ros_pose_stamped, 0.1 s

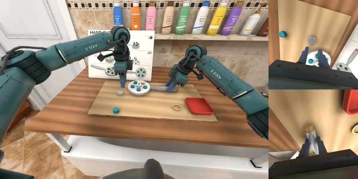R 572 -99 26, 10 33 -94, -99 -7 -13, 25. L 512 130 76, 1 0 -100, 100 9 1, 32. Base. Camera 114 14 352, 78 12 -61, 16 -99 0
right_pose: {position: {x: 0.5719, y: -0.0987, z: 0.0261}, orientation: {x: -0.728, y: 0.663, z: 0.077, w: 0.156}}
right_gripper: {position: 0.0253}
left_pose: {position: {x: 0.5120, y: 0.1299, z: 0.0762}, orientation: {x: 0.675, y: 0.738, z: 0.003, w: 0.002}}
left_gripper: {position: 0.0317}
base: {forward: 0.0000, left: 0.0000, turn_left: 0.000}

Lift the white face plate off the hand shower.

right_pose: {position: {x: 0.5722, y: -0.0988, z: 0.0256}, orientation: {x: -0.727, y: 0.664, z: 0.077, w: 0.156}}
right_gripper: {position: 0.0000}
left_pose: {position: {x: 0.5339, y: 0.1010, z: 0.0772}, orientation: {x: 0.728, y: 0.686, z: 0.003, w: 0.003}}
